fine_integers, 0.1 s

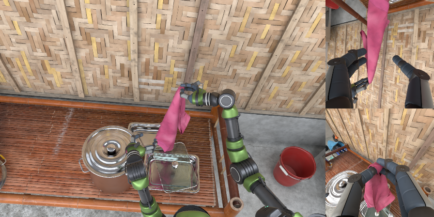R 743 246 730, 73 57 -37, 64 -76 8, 0, tips 0 -2 144, 12 2 147, -12 3 147. L 554 399 544, 81 -43 -41, 47 88 0, 59, tips 0 39 146, 12 -38 147, -12 -38 147. Camera -176 384 1783, 60 -3 -80, 4 -100 7
74321,24589,73017,-22017,-8687,-15327,0,0,-220,14411,1151,183,14702,-1151,268,14740,55397,39896,54438,4842,19467,-3168,5923,0,3857,14563,1151,-3775,14657,-1152,-3776,14659

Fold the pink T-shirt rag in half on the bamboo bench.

74312,24585,73040,-22007,-8641,-15336,0,0,2379,12713,1151,-2212,13215,-1152,-2148,13287,55391,39893,54438,4839,19467,-3170,5953,0,3866,14561,1152,-3812,14660,-1152,-3812,14662
